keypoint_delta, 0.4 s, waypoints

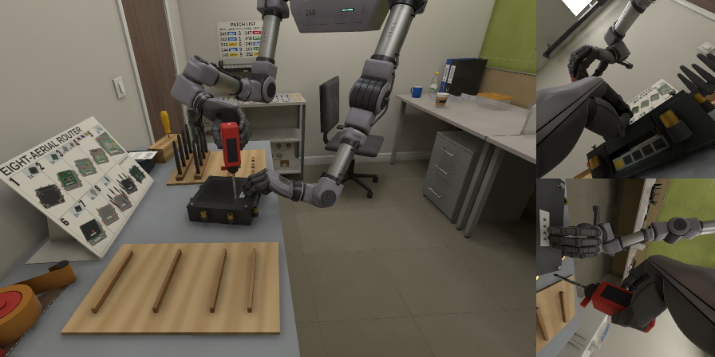R -98 259 680, 20 47 -86, 96 9 27, 36, tips 15 14 125, 22 65 125, 5 64 125, -12 63 122, -31 62 109. L -79 435 751, -93 38 -1, 38 93 1, 0, tips 16 -50 116, 21 -58 127, 5 -51 126, -11 -51 122, -29 -52 109. Base. Camera 1366, -2 47 88, 100 3 0

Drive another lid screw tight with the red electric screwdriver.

R524508498514501504486499496t501540488i498480492m500489496r500496499l500498500 L502500502500500500500500500t497512504i500502499m500502499r499499500l500500500 B500500500
